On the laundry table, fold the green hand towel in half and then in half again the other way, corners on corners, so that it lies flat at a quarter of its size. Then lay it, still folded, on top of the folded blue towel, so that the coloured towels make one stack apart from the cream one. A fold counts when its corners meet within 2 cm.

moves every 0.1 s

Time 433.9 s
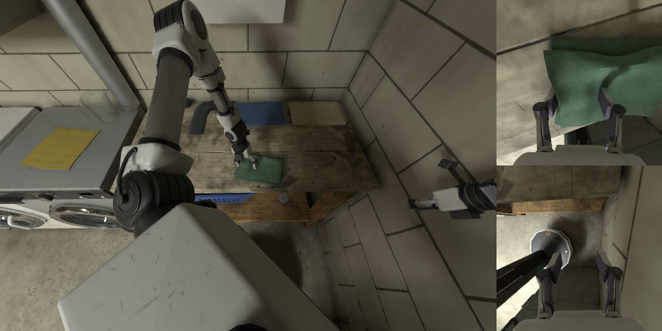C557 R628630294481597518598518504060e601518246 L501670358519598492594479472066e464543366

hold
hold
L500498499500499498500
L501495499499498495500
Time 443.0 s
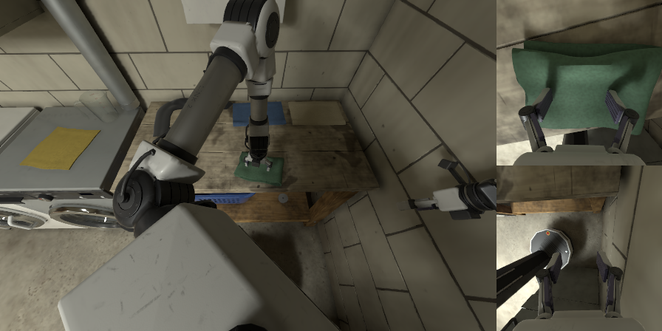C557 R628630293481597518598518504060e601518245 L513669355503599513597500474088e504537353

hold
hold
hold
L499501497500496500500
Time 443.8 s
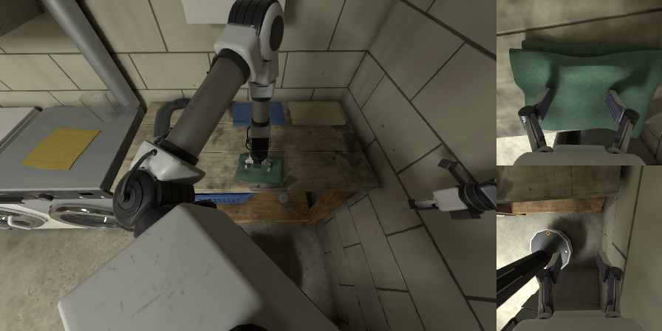C557 R628630294481596518598518504060e601518246 L513670354502599513599500484088e506537352

L502501493498485500500
L502501492498484500500
L503500492498483499500
L503500492498482499500
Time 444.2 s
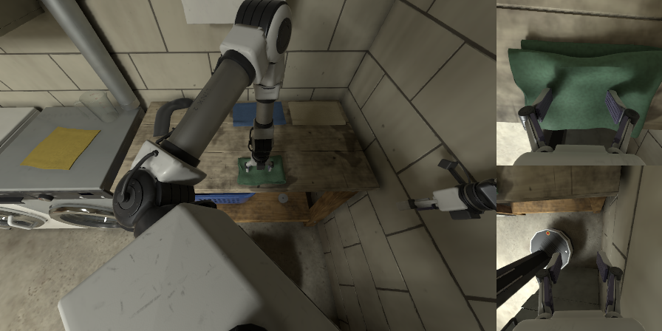C557 R628630294481596518598518504060e601518246 L514670352499599510600500506088e509537349

L504500492498482499500
L505501492497481499500
L505501491497480499500
L505501491497480499500
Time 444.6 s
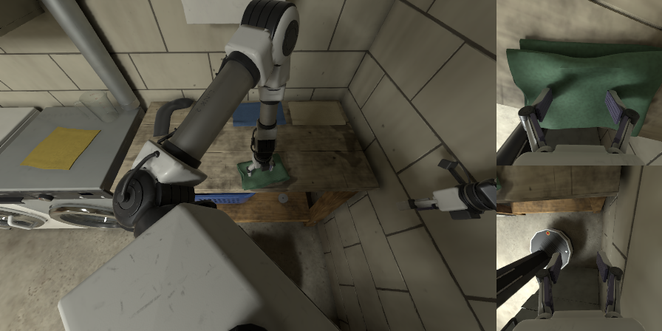C557 R628630294481596518598518504060e601518246 L516670349498600506595500531088e512537347

L505500492498481499500
L504500495499487499500
hold
hold
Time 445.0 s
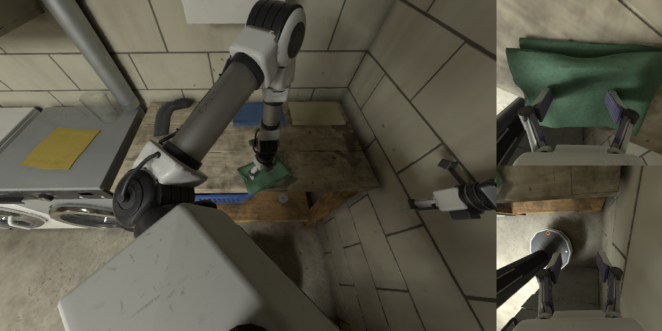C557 R628630294481596518598518504060e601518246 L517670348497600504588500547088e514537345

hold
L502501496499492499500
L504501494498485498500
L506501494497480497500
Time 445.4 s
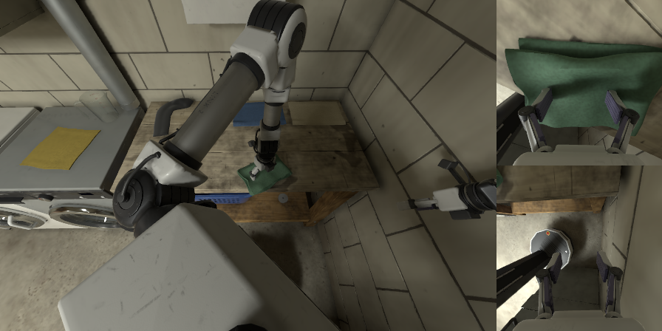C557 R628630294481596518598518504060e601518246 L518670347498600503584500555088e515537345

L507501494498480497500
L507501495498480498500
L507501495498481498500
L507500497498482498500
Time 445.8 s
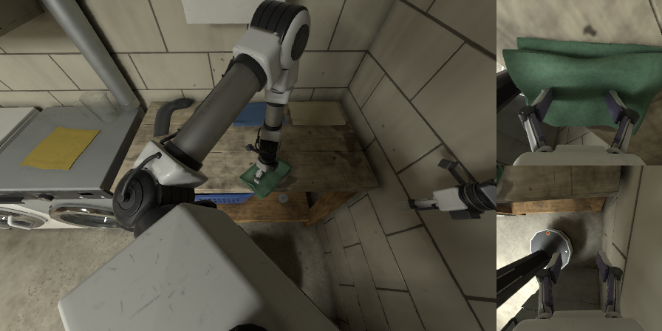C557 R628630294481596518598518504060e601518246 L521670345500600500567500574088e516537344

L507500497499483498500
L506500498499483497500
L506501498499484497500
L505501498499485498500
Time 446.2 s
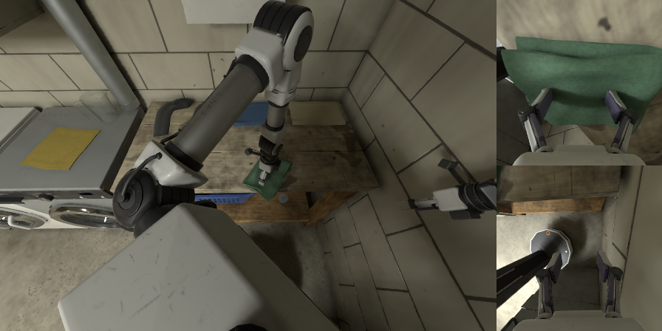C557 R628630294481596518598518504060e601518246 L524670344503600498549500587088e517537343

L505500499500486498500
L504500499500488498500
L503500500500490498500
L501501500499493499500
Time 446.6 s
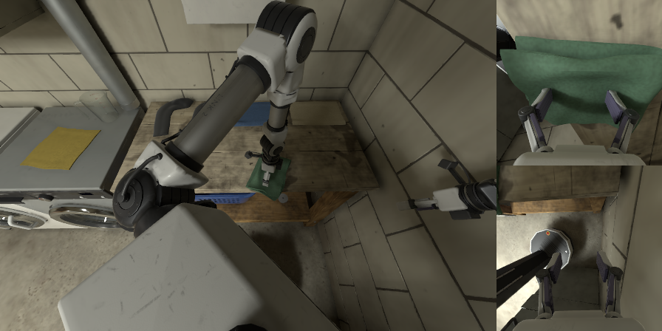C557 R628630294481596518598518504060e601518246 L526670344505600499535500594088e519537342

hold
hold
hold
L497495502502500499503
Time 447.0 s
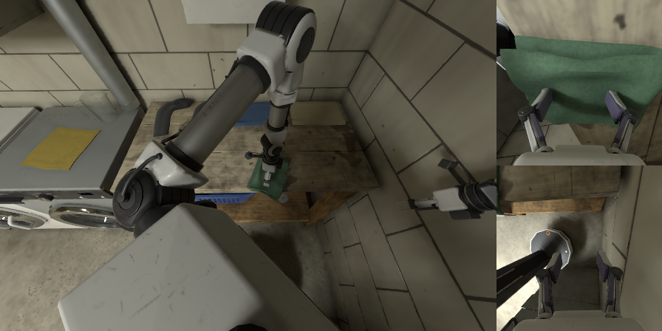C557 R628630294481596518598518504060e601518246 L526670344505600498532500595088e518537342

L496489503503501499504
L495484499505501500500
L495482493507502501500
L494485484510502499500
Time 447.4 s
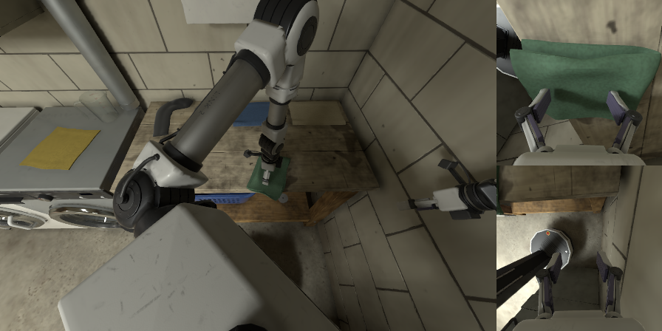C558 R628630293481597518598518504060e601518245 L525665344506600504533495594092e518532339

L494489478512502497500
L492496473512501496500
L491502474512501496500
L492509478511501496500
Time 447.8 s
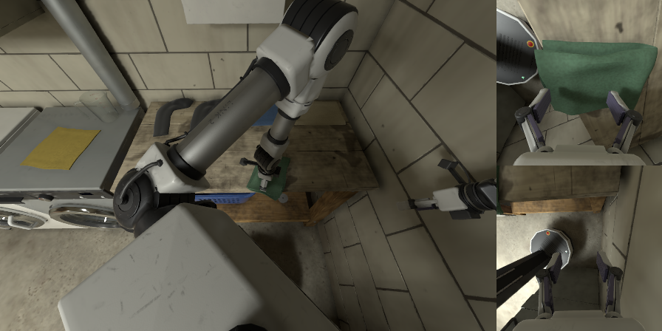C557 R628630294481596518598518504060e601518246 L522663335510598519535478591092e530532326

L494514484511501496500
L496517491511500495500
L497518496511500495500
L499517500511500495500
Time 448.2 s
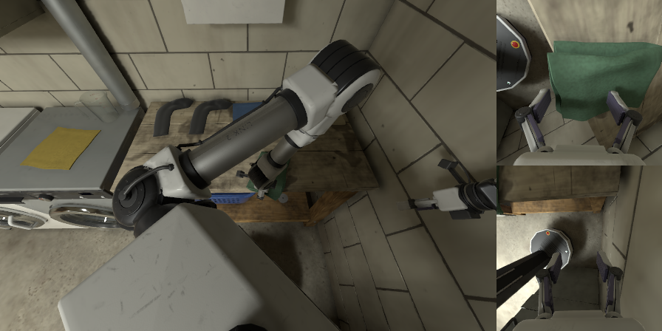C557 R628630294481596518598518504060e601518246 L520669331516593533533463587092e540546318

L500514501510500496500
L500508500
L499502500503500499500
hold
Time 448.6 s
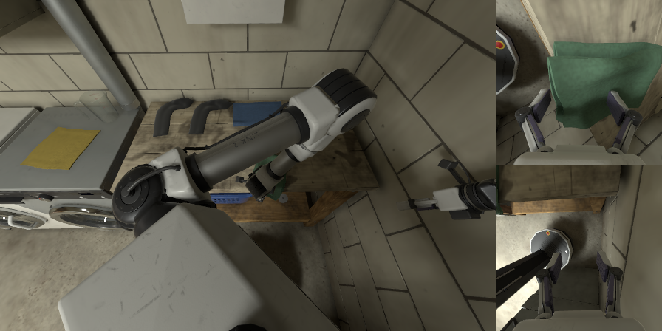C557 R628630294481596519598518504060e601518246 L521673332519589542532454583092e544554317

hold
L499500499
L500501501
L502503505501500500500
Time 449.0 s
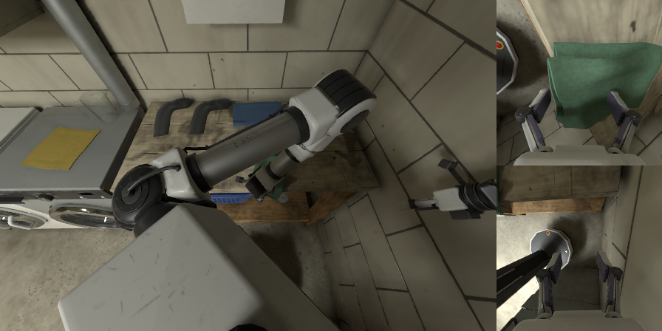C557 R628630294481596519598518504060e601518246 L521673332519589542532454583092e544554317

L503503509
L504502512
L503498511
L501494507
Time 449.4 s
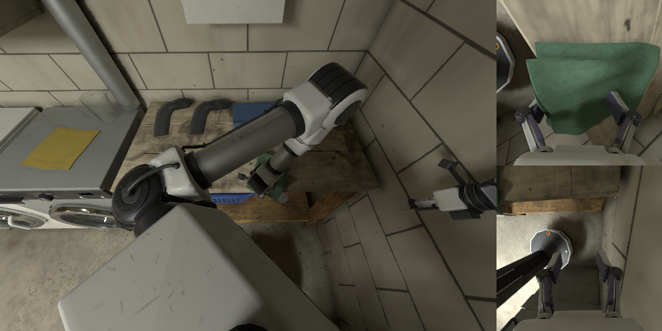C557 R628630294481596519598518504060e601518246 L522673336519588543532453583092e541554321

L500490504
L500488502
L501487502
L499487500
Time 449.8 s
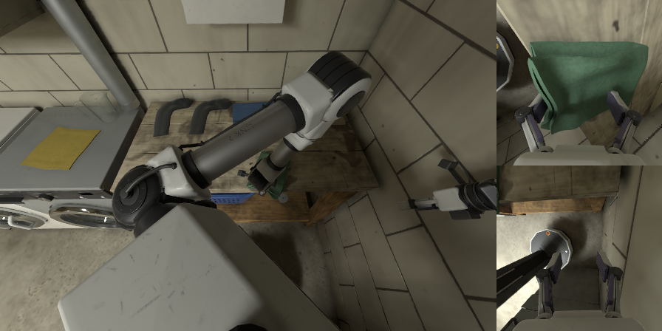C557 R628630294481596519598518504060e601518246 L523669337519588543532453583092e540549321

L499486499500500500492
L498486497
L497487496500500500476
L496490494
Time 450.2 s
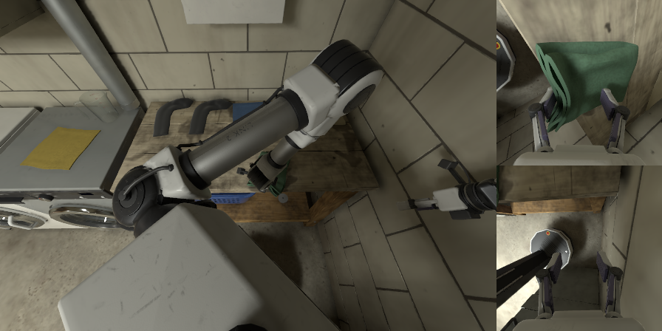C557 R628630294481596518598518504060e601518246 L522664336519589543532453583066e540543318

L496494493500500500472
L496499491
L496502491500500499473
L496504490
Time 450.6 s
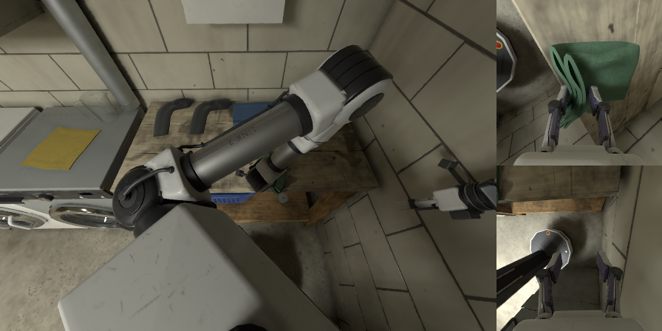C557 R628630294481596518598518504060e601518246 L521664333519588543532453583028e542544314

L496503492
hold
hold
hold
L499500500500500500490
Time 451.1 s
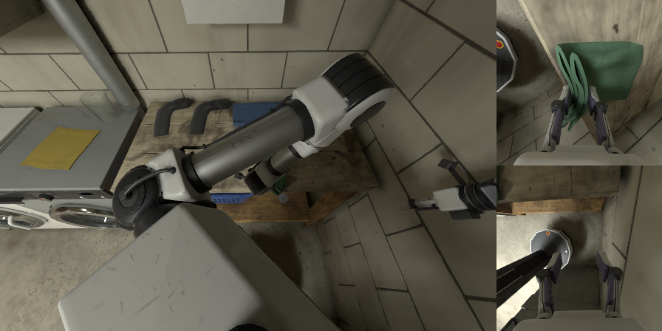C557 R628630294481596519598518504060e601518246 L520664332520588543532453583028e543546312

L499500500500500500490
L499500499500500500490
hold
L499499499
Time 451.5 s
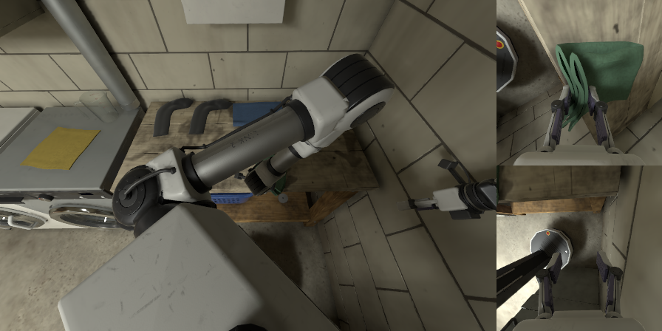C557 R628630294481596519598518504060e601518246 L520665332519588543532453583028e543546312

hold
L499499500500500500474
hold
hold
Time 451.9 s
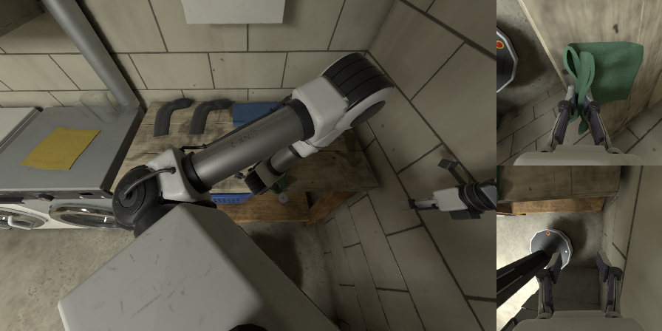C557 R628630294481596519598518504060e601518246 L520664332519588542532453583010e543546312

hold
hold
hold
hold
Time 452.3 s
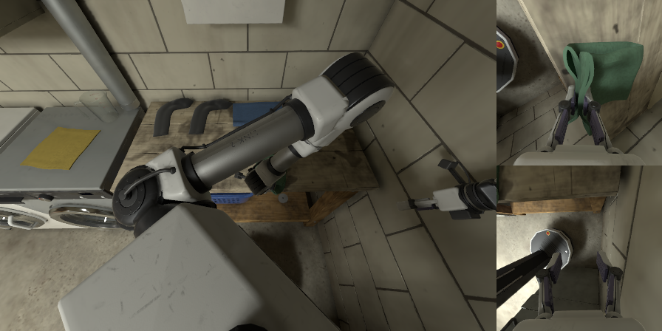C557 R628630294481596519598518504060e601518246 L520664332519589542532454583010e543546312

hold
L499500501
L499500502
hold
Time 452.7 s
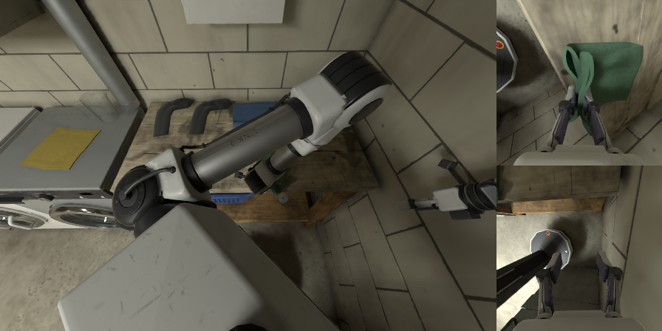C557 R628630294481596519598518504060e601518246 L520665332519589542532454583010e543546313

hold
hold
L501489506499500501510
L504478514497501501500
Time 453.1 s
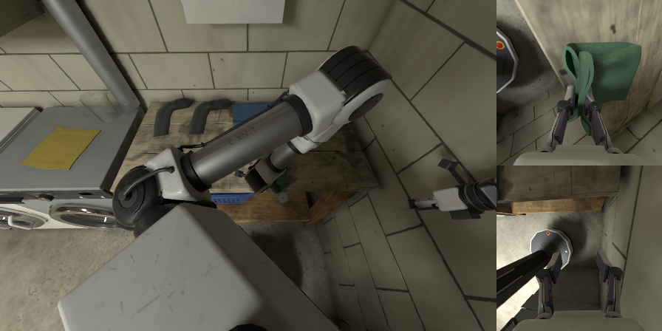C557 R628630294481596519598518504060e600518246 L521662334519589541532455583019e542544314

L506465522495502502500
L506459526494503502490
L508453529496503501500
L509452530500504499500
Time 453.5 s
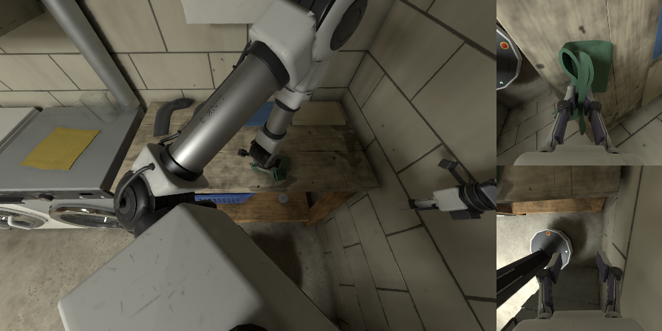C557 R628630293481596518598518504060e601518246 L524647344519592535536460584013e525521322

L509452530504504498500
L510452530506505497500
L510452531508506496500
L510453532509507496496
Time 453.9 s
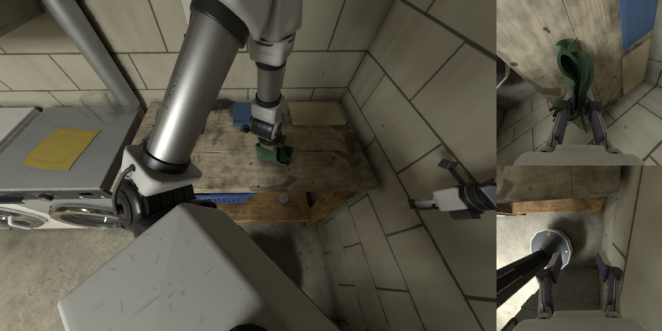C557 R628630294481596519598518504060e601518246 L528628356526588540540452578013e505505324

L509456534508507496508
L510459537508506497500
L512466542506508497500
L514473545505511498500
